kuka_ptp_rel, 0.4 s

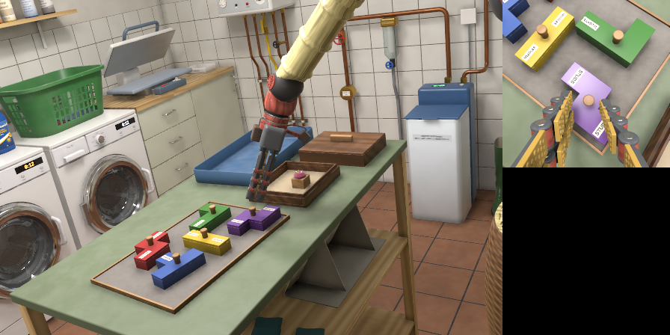R joints -3 28 23 84 34 30 -70, 741 117 111, 29 29 -91, 71 -70 0, 34. Torso joints 242. Camera -151 946 629, 69 -64 -35, -72 -68 -17

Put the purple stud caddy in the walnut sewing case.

PTP_REL {A1 0.08, A2 -0.01, A3 -0.11, A4 0.18, A5 -0.63, A6 -0.31, A7 0.95}
